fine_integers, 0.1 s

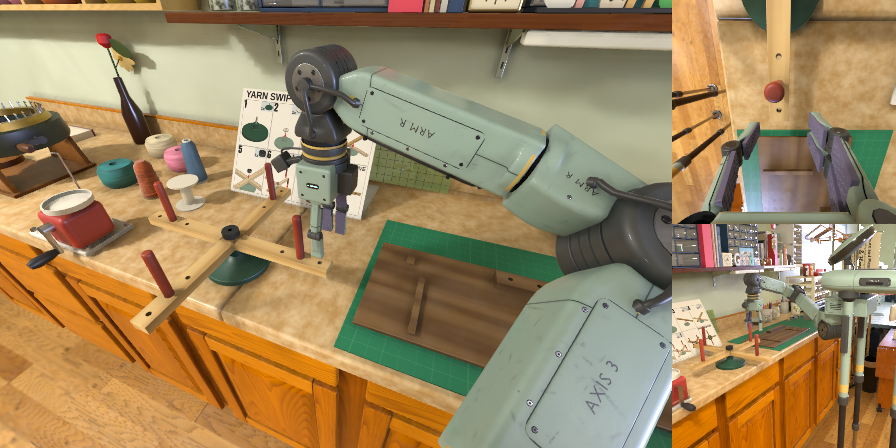R 578 191 134, 0 1 -100, 100 1 0, 60. Base. Camera 236 33 446, 74 30 -61, 38 -93 0
57840,19087,13430,-22091,-22294,-66,6047,0,0,0

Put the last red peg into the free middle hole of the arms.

58394,15457,14246,-22099,-22309,6,6048,1,-1,-1
